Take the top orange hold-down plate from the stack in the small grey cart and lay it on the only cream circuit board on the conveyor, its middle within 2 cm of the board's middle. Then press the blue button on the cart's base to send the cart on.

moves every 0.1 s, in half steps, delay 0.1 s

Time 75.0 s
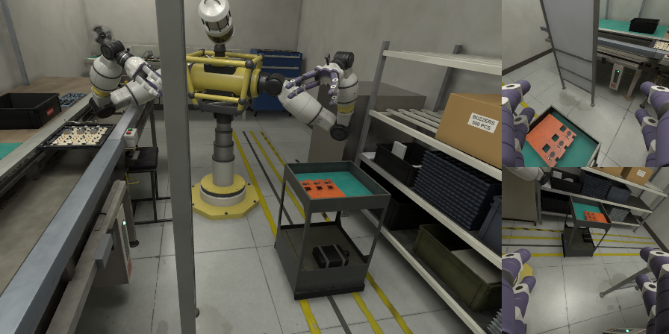C527 R399587618582554481499468405202t529383735i529616735m471616735r471384735e275630691 L577576604441543432426504567202t529617735i529383734m471383734r471617734e653648700

hold
L500498500
R500502500 L500494500e494500485
Re500496507 L500488500e489500477
Re500494512 L500484500e490492478
Re499492514 L500478500e492484482
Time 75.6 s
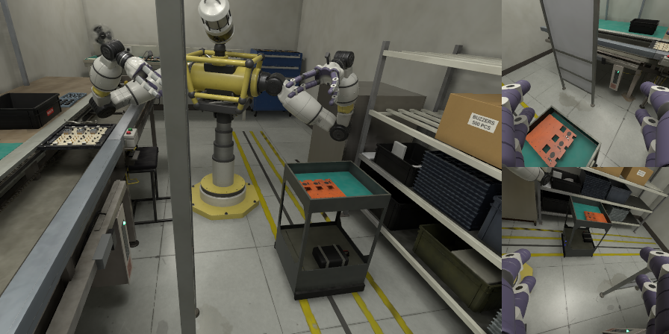C527 R399588618582554481499468405202t529383735i529616735m471616735r471384735e275630692 L577575604441543432426504567202t529617735i529383734m471383734r471617734e652648697

R500502500e498490517 L500474500e493478483
Re499488519 L500470500e493474483
Re500486521 L498466501e493470483
Re500482523 L500462500e491466484
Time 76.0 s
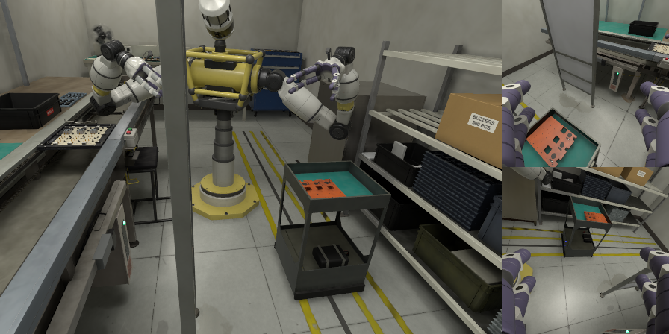C527 R399587618582554481499468405202t529383735i529616735m471616735r471384735e275628695 L577569604441543432426504567202t529617735i529383734m471383734r471617734e650644693

Re498482524 L500460500e492464486
Re498480524 L500458500e493462488
Re500480523 L500460500e493462488
Re500480523 L500460500e493462488
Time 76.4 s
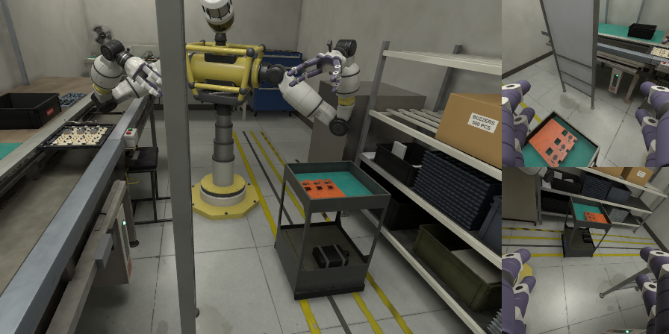C527 R399588618582554481499468405202t529383735i529616735m471616735r471384735e275624700 L577560605441543432426504567202t529617735i529383734m471383734r471617734e648636690

Re499480522 L499460498e493462488
Re499478522 L499460498e493464488
Re499480519 L500462500e494464490
Re501482518 L500468500e495468491
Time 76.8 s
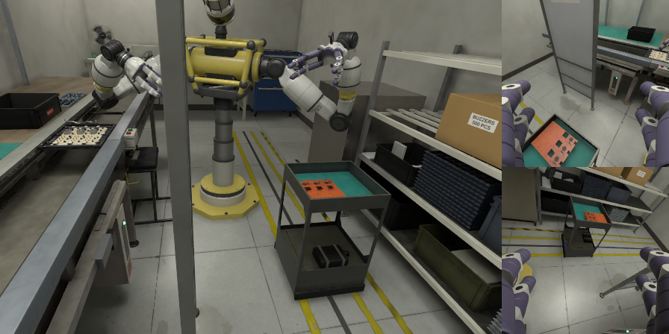C527 R399588618582554481499468405202t529383735i529616735m471616735r471384735e275619705 L577550604441543432426504567202t529617735i529383734m471383734r471617734e647628687

R500498500e500482516 L500470500e494472490
Re501484513 L500472500e494476490
Re499488510 L500478500e495480491
Re500490507 L499484498e495486491
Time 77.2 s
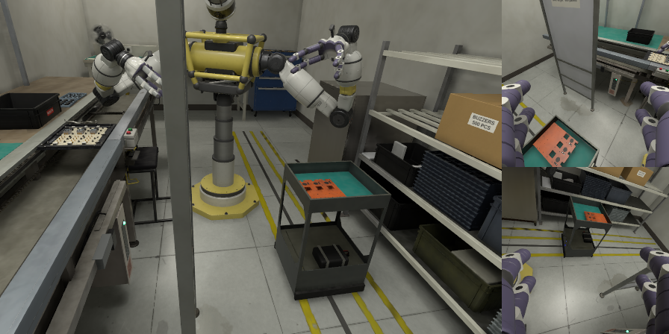C527 R399587618582554481499468405202t529383735i529616735m471616735r471384735e275616709 L577544604441543432426504567202t529617735i529383734m471383734r471617734e646622684

L500490500e495492491
R500498500 L500494500e495496491
Le497500495
hold
